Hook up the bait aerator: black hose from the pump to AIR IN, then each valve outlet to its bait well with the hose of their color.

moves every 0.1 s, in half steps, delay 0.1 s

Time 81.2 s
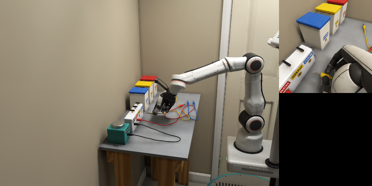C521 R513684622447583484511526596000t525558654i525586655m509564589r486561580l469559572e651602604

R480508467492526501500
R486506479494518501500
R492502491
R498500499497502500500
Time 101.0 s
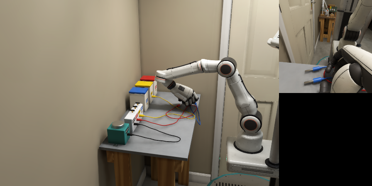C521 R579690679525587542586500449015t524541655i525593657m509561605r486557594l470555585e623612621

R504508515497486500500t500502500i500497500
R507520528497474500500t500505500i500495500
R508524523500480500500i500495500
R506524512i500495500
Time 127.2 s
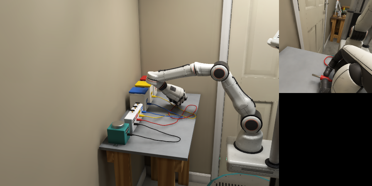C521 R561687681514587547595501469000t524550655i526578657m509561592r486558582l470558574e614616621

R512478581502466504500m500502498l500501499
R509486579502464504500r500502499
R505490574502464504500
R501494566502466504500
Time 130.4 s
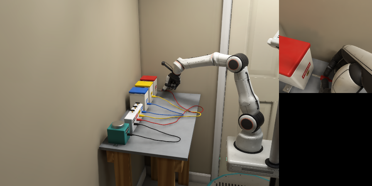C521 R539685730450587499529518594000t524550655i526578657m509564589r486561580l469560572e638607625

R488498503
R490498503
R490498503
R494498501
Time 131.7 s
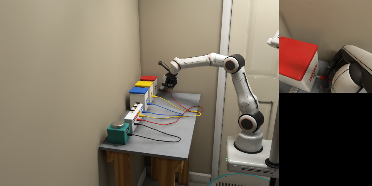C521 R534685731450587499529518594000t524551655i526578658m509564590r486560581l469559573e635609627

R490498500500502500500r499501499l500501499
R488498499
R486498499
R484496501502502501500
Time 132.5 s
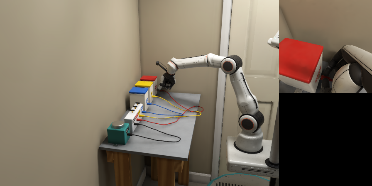C521 R530686732450587501532518593000t522552655i526579658m509564589r485561580l469560572e632610629

R479496502
R479494502
R477494500
hold
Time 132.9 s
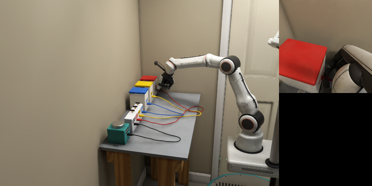C521 R528686733451587500532518593000t521553655i526579658m509564589r485561579l469560572e630612631

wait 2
R490496500t505517491i504482489
R500498500500500500500t501500500i500499500
R501498498t500499500i500501500
R501498498t500498500i500502500
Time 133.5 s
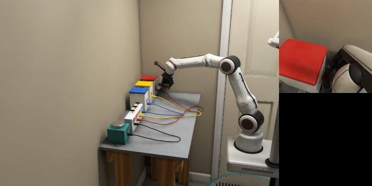C521 R528685733450587501532518593000t520552655i526579659m509564589r485561579l469560572e630611630

R502500497t500497500i500502500
R506498495t500497500i500502500
R520480490t502492500i499509499m500499506r500498505l501498504
R536458482t503493500i499511498m500498510
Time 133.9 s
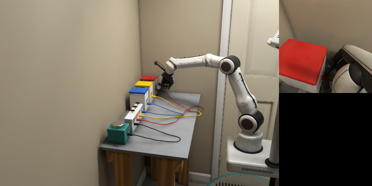C521 R528685733450587500532518593002t520549655i525582659m509564589r485561579l469560572e630611630

R553438469503502502500t503496500i499507498m500498511r500498510l501497508
R566432459503504502500i500501499m499500508r500498507l500499505
R572430454503504502500t501500500i500498500m499500506r500500505l500500504
R572430451504502501500i500498500r500500503l501500502
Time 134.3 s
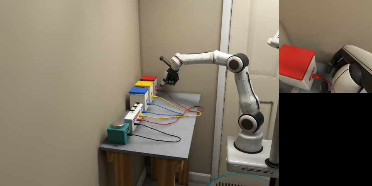C521 R539674727449586503534517593012t523543655i524592657m509561602r486558589l469556580e641606621

R570434450504502501500t501500500r500500503l501500502
R570434450502504501500l501500502
R569438451502504501500r500499502l500500502
R563442452503502502500
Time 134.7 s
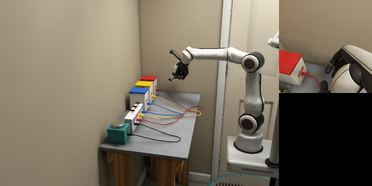C521 R554659716447584507536514592011t524543655i525591657m509561605r486558593l469556582e656602607

R550454463502502501500l501499501
R535468474m500501501l501499501
R518486486
R505496496
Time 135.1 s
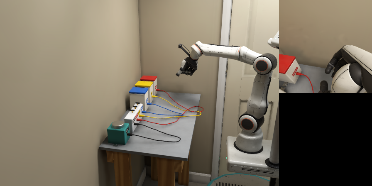C521 R565648708446583510537513592011t524543655i525591657m509561605r486557594l470556584e667602597

R500500500500500500500
hold
hold
hold
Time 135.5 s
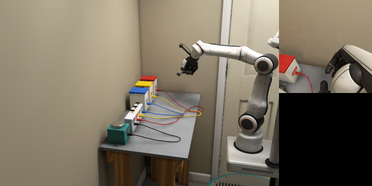C521 R566648707446583510537513592012t524543655i525591657m509562605r486557594l470555584e667603597

hold
hold
hold
hold
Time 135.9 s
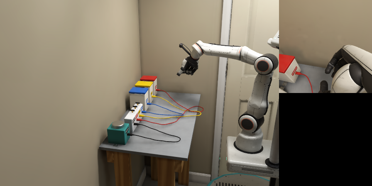C521 R566648707446583510537513592012t524543655i525591657m509562605r486557594l470555584e667603597

hold
hold
hold
hold
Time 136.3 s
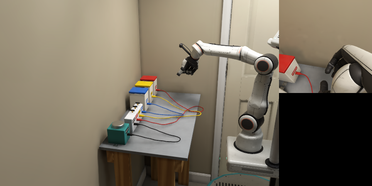C521 R566648707446583510537513592012t524543655i525591657m509562605r486557594l470555584e667603597

done
